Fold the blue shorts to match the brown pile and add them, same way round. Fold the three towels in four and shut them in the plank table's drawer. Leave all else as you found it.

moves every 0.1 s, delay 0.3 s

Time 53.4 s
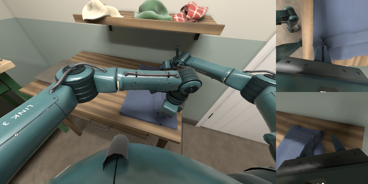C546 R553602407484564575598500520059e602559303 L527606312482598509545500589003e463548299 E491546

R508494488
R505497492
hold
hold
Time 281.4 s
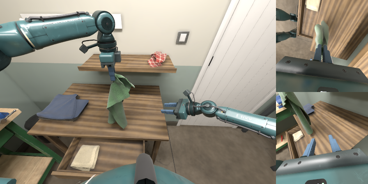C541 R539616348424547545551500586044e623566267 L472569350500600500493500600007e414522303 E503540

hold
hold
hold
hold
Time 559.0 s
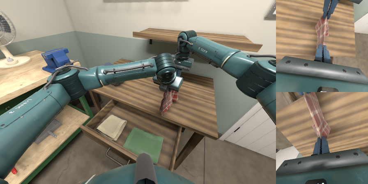C541 R557585373502600504420500560003e584540302 L538584350535581547580500440003e445550312 E503540

R496500484499513500500 L487500494499513501500
R495500484499513500500 L487500494499513501500
R494500483499514501500 L486500494500514501500
R494500482499515501500 L486500494500515501500
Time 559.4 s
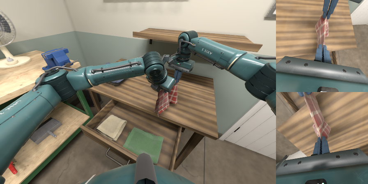C541 R556585367501600502433499574003e590541301 L533584347542582538567500426003e437552312 E503540

R493500481499515501500 L486500495499515501500
R492500481500515501500 L486501494499515501500
R492500480500515501500 L485501495500515501500
R492500479500515501500 L485500495500515501500
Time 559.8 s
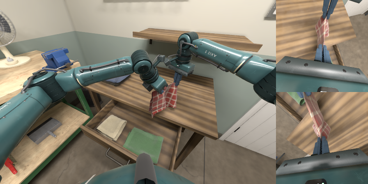C541 R553585360501600500450500586003e594542298 L527584345548583529551501414003e429553311 E503540

R491500479499515501500 L485500495499515502500e488498497
R491501479499515501500 L486501495499515502500e489498497
R491501479500515501500 L487501495500516501500
R491501480500515501500 L488501495500516501500
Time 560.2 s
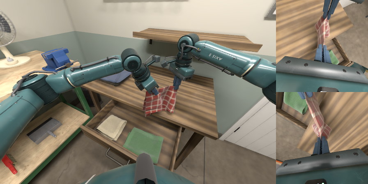C541 R550585351500600500470499595003e599543296 L521585342551584517531501405003e423553309 E503540

R491501481499515501500 L490501496500515501500
R491501483499514501500 L491501497500514502500
R491502484500513501500 L492502497500513502500
R492502485500512501500 L493503498500512501500
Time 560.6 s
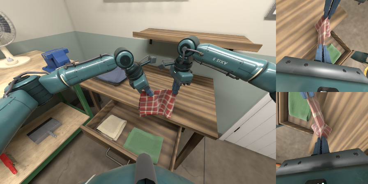C541 R546586343498600500491500600003e602544294 L516585340552585505509501400003e420554308 E503540

R492503485500511500500 L494504498500511501500
R492504486500511500500 L494504498500511501500
R493506487500511500500 L494505497500510501500
R493506487500510501500 L495506497500510501500
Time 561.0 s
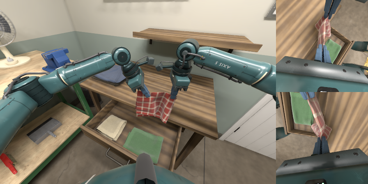C541 R542586336497600500510500600003e603545293 L512586339551586495490500400003e420555308 E503540

R493506488500510501500 L495507498500510501500
R493506489500509501500 L496506498500510500500
R494506489500509500500 L496506498501509500500
R494506490500509500500 L497506499501508501500
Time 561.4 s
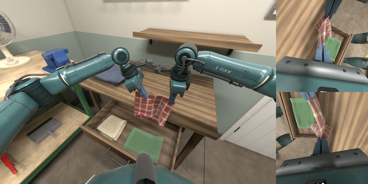C541 R539589330497600501525500597003e604546292 L510588338548587488475500403003e421556308 E503540

R495506491500508500500 L498507499500508501500
R495506492500507500500 L498506499500508501500
R495505493500507501500 L498506499500507501500
R496504494500506501500 L499505499500506500500
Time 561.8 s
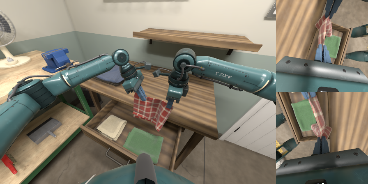C541 R536592325497600501539500592002e604547292 L509591337545587482462500408003e422558308 E503540

R498503496 L500503499500504500500
L500501500
hold
hold
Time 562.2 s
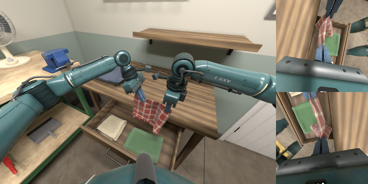C541 R535593323496600502546500589002e604549292 L508593337543587478454500411003e423558308 E503540

hold
hold
hold
hold
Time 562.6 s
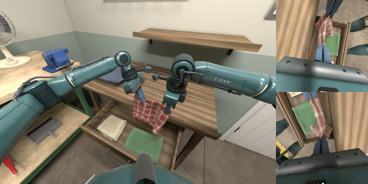C541 R535594323496600502546500589002e604549292 L508593337543587478454500411003e423558308 E503540

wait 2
R500505500500501499500 L500504500
R501509500500501498500 L500509500500500499500e496502498
R501512500500500497500 L499512501501500498500
R501512500500500497500 L499511501501500498500
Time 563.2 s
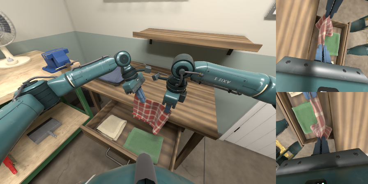C541 R535594323496600502546500589002e604549292 L508593337543587478454500411003e423559308 E503540

R501513500500500497500 L500512501501500498500
R502513501500500497500 L500513501
R502514501501500497500 L500514501500500498500
R501514501501500497500 L500513501500500498500
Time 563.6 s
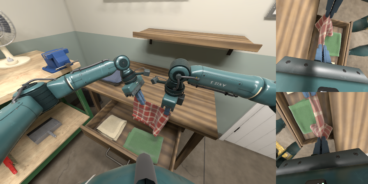C541 R535599323500600501546499589002e603551293 L508598337545587479454502411003e422561307 E503540

R501514501500500497500 L500513501501500498500
R502514502500500497500 L500514502501500498500
R502514503501500497500 L501515503502501498500
R502515504502500497500 L502515505503501497500
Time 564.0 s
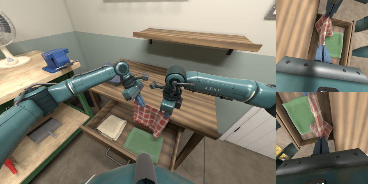C541 R536605323505600502546496589002e601553294 L508604338548585479454504411003e421565306 E503540

R503515506503500497500 L503515506503500497500
R504516507503500497500 L504515507503499498500
R505515507503500497500 L505514508503500498500
R504514507503500497500 L504514508504500498500
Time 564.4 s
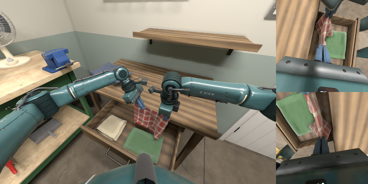C541 R537611325509599504546492588002e600555294 L508610339551584481454508412003e421569305 E503540

R503513506503500497500 L503513506504500497500
R501512504503500498500 L502511503503500498500
R501510501503500498500 L501510502502500498500
R501510500 L500510500502500499500
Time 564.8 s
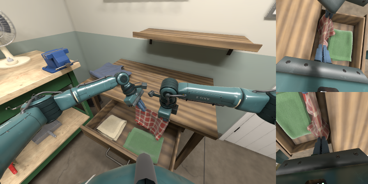C541 R538617328514599508546486588002e599557295 L510616342553583486455514412003e422572304 E503540

R500509499502500499500 L499509500502500499500
R499508499502501499500 L499508499502500499500
R499506499502500499500 L500506499503500499500e496501498
R499505498502500499500 L499505498e495500498
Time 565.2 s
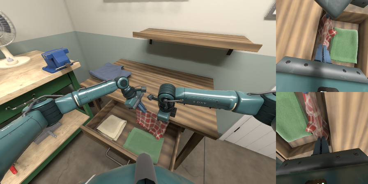C541 R539622329516598511545482587002e598559295 L511621343555583488455518412003e422574303 E503540

R497504494502500500500 L497503495502500499500e492501497
R495502490502500500500 L495503490
R493501486502500500500 L492502485501501499500
R491501482502500500500 L490501482501501499500
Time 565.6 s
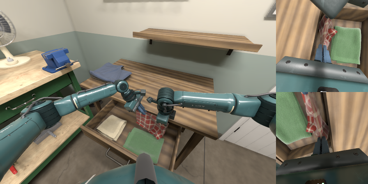C541 R538625328518597514545479587002e598560295 L510624342556582491455521413003e419575302 E503540

R489501480 L489501480502500499500
R489501480501500500500 L490501480
R490502481501499500500 L490502481
R491504481501499501500e496501502 L490503482500500501500
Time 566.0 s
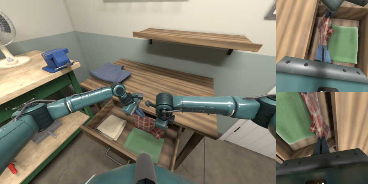C541 R535625321518597517545477586002e597562295 L507624336557582492455523414003e412576298 E503540

R491504482501500502500e496503501 L490504482501500501500
R491504483 L491505482501500501500
R491506483500500501500 L492506483501500501500
R492506484500499501500 L492506484500500502500
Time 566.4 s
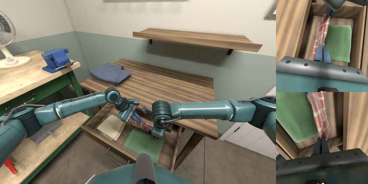C541 R531626313517597519545476586002e595563295 L503625328557582494456524414003e406576294 E503540

R492507485500499502500 L492507485500500502500
R492508485500500503500 L492508486500500502500
R492509485500500503500 L493509486500500502500
R493509486500499503500 L493510487500499503500
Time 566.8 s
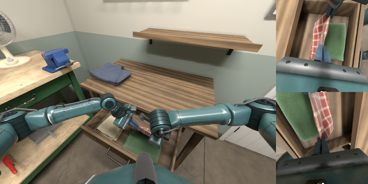C541 R527628306515597519545476586002e593566296 L499628321555583495455524414003e401577291 E503540

R494510488 L493511488500499503500
R495510489500500502500 L494510489500500503500
R495509491499500503500 L495509491499500503500
R496509492499499503500 L496508492499500503500
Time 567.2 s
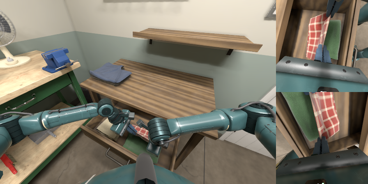C541 R524632300511598519545478587002e592570295 L496632315552585495455522413003e399578288 E503540

R497508493499499503500 L496508493499500503500e499499500
R497508493498500503500 L496508494499499503500e500498501
R497507494498500503500 L497507495499499503500
R497507495499500503500 L498507495498500503500
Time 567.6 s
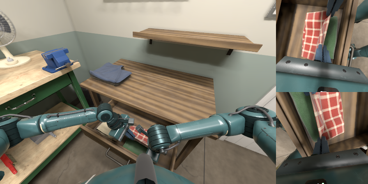C541 R522636297507598519545480587002e592573293 L494635311548587494455519413003e398578287 E503540

R498506496499500503500 L498507496
R499506497499500503500 L498506497499500502500
R499505497498499503500 L498505497499500503500
R499505497 L499505498
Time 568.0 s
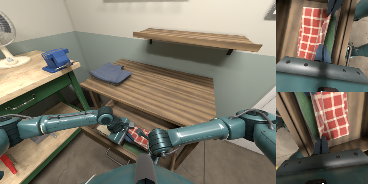C541 R521639294503599517546484587002e593575292 L493639309545589492455515412003e399578288 E503540

R499504498499500502500 L499504499499500502500
R499504498 L499504498
R499503498499500502500 L500503498499500502500
R499503498 L499503498
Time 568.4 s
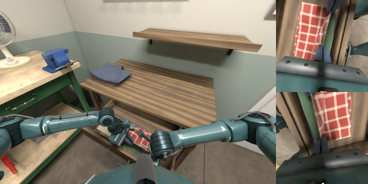C541 R520642293499599514546488588003e594576290 L492641308542590491454513412003e400579288 E503540

R500503499499500501500 L499502499499500502500
R500503499499500501500 L499503500
R500502499499500502500 L500502500499500501500
R500502500 L500502500
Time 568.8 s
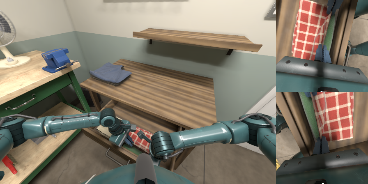C541 R520643292497599514546489588003e595577290 L492642307540591490454511412003e400579288 E503540

R500501500 L500501500500500501500
hold
hold
R499500499501500500505 L499500499501500500510
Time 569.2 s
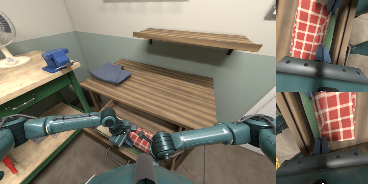C541 R520644292495599513546491588003e596577289 L492643307539592489454509412003e401580289 E503540

R499500499501500499507 L499500498501500499507
R499500498502500499500 L499500498501500499500
R499500499502499499503 L500500499502500499510
L500499499
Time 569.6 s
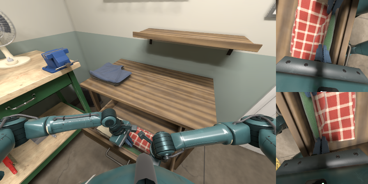C541 R520644292495599513546490588009e595578289 L492643307539592490454510412003e401580288 E503540

R500499501
hold
R500499500500500500503 L500500501500500500503
hold
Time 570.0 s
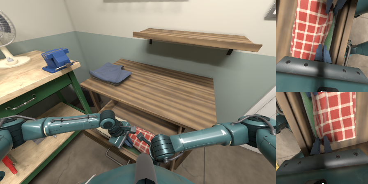C541 R519644292496599515545488588013e595578290 L492643306540591492454512412012e400580288 E503540

R500499500 L500499500
R500498500 L500497499
R500496500 L500496499
R500495500 L500495500
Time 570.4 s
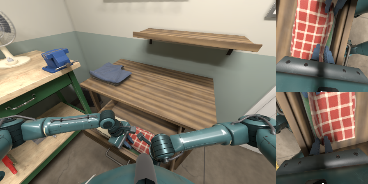C541 R520644292497599515545488588016e595578290 L491643306540591492454512412016e400580288 E503540

R500494500500501500503 L500494500500500500503
R499493499499501501500 L499492499499500500500
R499491498498500501500 L499491499498500501500
R500489499498499501500 L499489499498500501500
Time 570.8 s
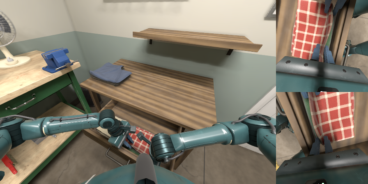C541 R519642292496599515545488588016e595577290 L491641306540591492454512412016e399579288 E503540

R500487499498500501500 L500487499498500501500
R499487499498500501500 L499487498498500501500
R499487498498500501500 L499487498498500501500
R499486498498500501500 L499486498498500501500
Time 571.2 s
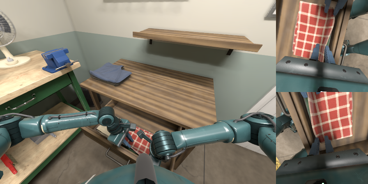C541 R519638291495599513545491589019e596575290 L491637306539592490454509412019e399577289 E503540

R499484499498500501506 L499484499497500501506
R500479501497500501500e503485505 L500479500497500502500
R502475502497500501506e505483504 L501474502497500502508
R503469505497500502500 L503469505497501502500
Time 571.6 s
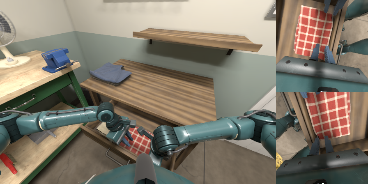C541 R519632290493599510546494589019e597572291 L491631305538592487454506411019e399575290 E503540

R503468507497500502500 L504468507497501501500
R503478505 L503478505498500501500
R501492502499500500500
hold
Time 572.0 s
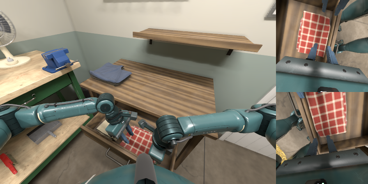C541 R520620292491599506546499589030e599565292 L492619306535592483454501411030e401570294 E503540

hold
hold
hold
R500499500 L500498500
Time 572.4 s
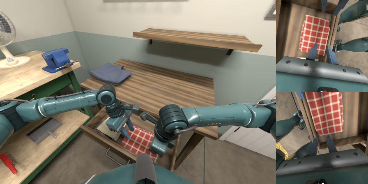C541 R520616293491599505546500589030e600564292 L492616307535592482454500411030e402569295 E503540

R500493500e499493501 L500493500e499491501
R500485500e499485501 L500486500e499484501
R500479500e500480501 L500479500e500480500
R500476499e500478501 L500475500e500479500
R500477500e500479500 L500477500e500479500
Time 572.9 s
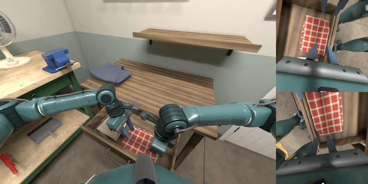C541 R520615293491599505546500589030e600563293 L492615307535592482454500411030e402568295 E503540

R500480500e500480500 L500480500e500479500
R500480500e500480500 L500481500e500480500
R500480500e500480500 L500480500e500480500
R500480500e500480500 L500480500e500480500
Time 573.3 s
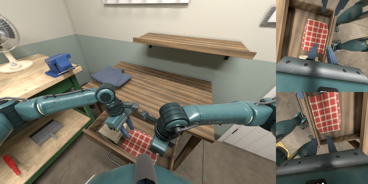C541 R520615293491599505546500589030e600563293 L492614307535592482454500411030e402567295 E503540

R500481500e500481500 L500481500e500481500
R500482500e500482500 L500482500e500482499
R500481500e500480500 L500480500e500480500
R500480500e500480500 L500480500e500479500
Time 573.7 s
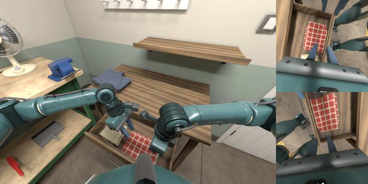C541 R520614293491599505546500589030e600563293 L492614307535592482454500411030e402567296 E503540

R500483500e500481500 L500484500e500481499
R500490500e500487499 L500491500e500487499
hold
hold
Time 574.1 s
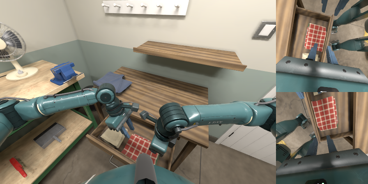C541 R520615293491599505546500589030e600563293 L492614307535592482454500411030e402568295 E503540

hold
hold
hold
R505503500501500503500 L497502499501500499500
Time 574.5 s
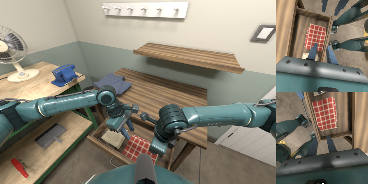C541 R520616293491599505546500589030e600563293 L492615307535592482454500411030e402568295 E503540

R510505500503500506504 L494504498502500499500
R514507499504500508500 L492506496503500499500
R515508499505500509503 L491506496504500498500
R516509500505500510500 L490507496504500498500
R517509500505500511503 L490507495504500498500
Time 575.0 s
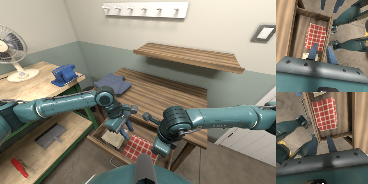C541 R523617293485599507546500589034e607564287 L490616307535592484454502411030e399568293 E503540

R519510500506500511500 L489508495505500498500
R520510500506500512503 L488509494505500498500
R521510500506500513500 L488509494505500497500
R521511499506500513504 L488509495505500497500
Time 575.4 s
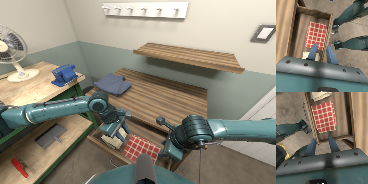C541 R530621293471594515546501589040e621565271 L486620305538592489454509412030e393569288 E503540

R522511499507500513500 L487509495505500498500
R522510499507500513503 L487509494505500498500
R522510499506500513500 L487509494505500497500
R520510498506500513503 L487510494505500497500
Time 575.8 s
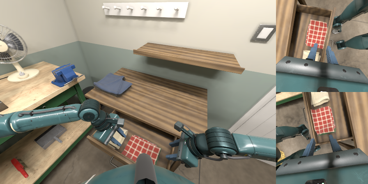C541 R538626292454586523546501589047e632560250 L481623302542591496455517413030e387569280 E503540

R517508499505500511500 L490508495504500498500
R514506499504500509500 L492506497503500499500
R512505500504500508500 L493505497503500499500
R509503501504500505500 L495504498
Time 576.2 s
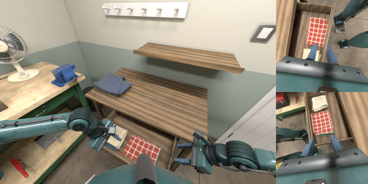C541 R548630292439573531546501589053e636554237 L476627300545589503455525414030e381568272 E503540

R505501502
hold
Re499504495
hold
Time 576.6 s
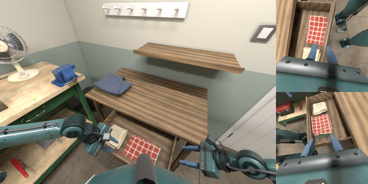C541 R552632292433566535546500589053e636552235 L473629299546589506456529415030e379567270 E503540

hold
Re500504495
hold
L500499500
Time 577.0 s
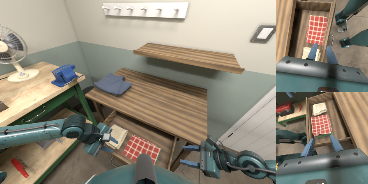C541 R552632292433566534546500589053e636554233 L473630299546589506456528415030e379568270 E503540

R500499501500501500500e499504496
Re499505495
hold
Re499505495
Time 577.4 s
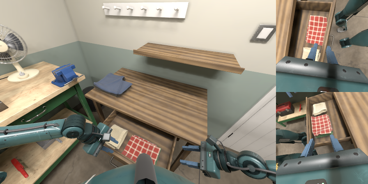C541 R552632292433566534546500589053e636555232 L473629299546589506456528415030e379567270 E503540

hold
Re499506493
hold
Re499507492
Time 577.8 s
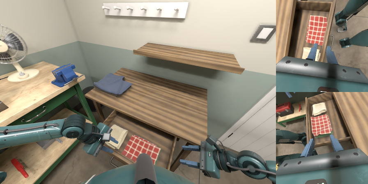C541 R552632292433566534546500589053e636557230 L473629299546589506456528415030e379567270 E503540

R501500501e498509490
Re498509489
R501500500500501501503e497509489
R505502499502500503500e498505489 L497503499502500499500
